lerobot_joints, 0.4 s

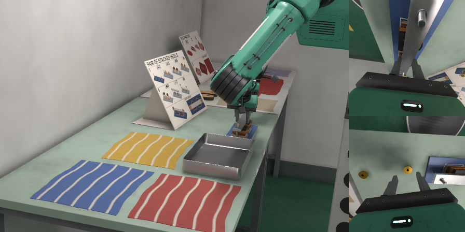R joints 69 48 -125 119 -135 57 -109, 348 -232 68, 1 0 -100, -33 94 0, 52. L joints 31 32 -87 113 -146 52 -2, 325 -28 71, 6 -53 -85, 99 10 0, 30. Torso joints 842. Base. Camera -164 1933 614, 36 -90 -26, -92 -38 6
{"right_j1.pos": 68.7, "right_j2.pos": 47.8, "right_j3.pos": -125.3, "right_j4.pos": 119.2, "right_j5.pos": -135.1, "right_j6.pos": 56.9, "right_j7.pos": -109.1, "right_grip.pos": 47, "left_j1.pos": 31.2, "left_j2.pos": 32.0, "left_j3.pos": -86.5, "left_j4.pos": 113.0, "left_j5.pos": -146.3, "left_j6.pos": 51.9, "left_j7.pos": -1.7, "left_grip.pos": 27, "t1.pos": 842.4, "forward.pos": 0.0, "left.pos": 0.0, "turn_left.pos": 0.0}

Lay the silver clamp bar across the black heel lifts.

{"right_j1.pos": 68.7, "right_j2.pos": 47.8, "right_j3.pos": -125.3, "right_j4.pos": 119.2, "right_j5.pos": -135.1, "right_j6.pos": 56.9, "right_j7.pos": -109.1, "right_grip.pos": 47, "left_j1.pos": 31.1, "left_j2.pos": 32.0, "left_j3.pos": -86.5, "left_j4.pos": 112.7, "left_j5.pos": -146.3, "left_j6.pos": 51.6, "left_j7.pos": -1.8, "left_grip.pos": 11, "t1.pos": 842.5, "forward.pos": 0.0, "left.pos": 0.0, "turn_left.pos": 0.0}
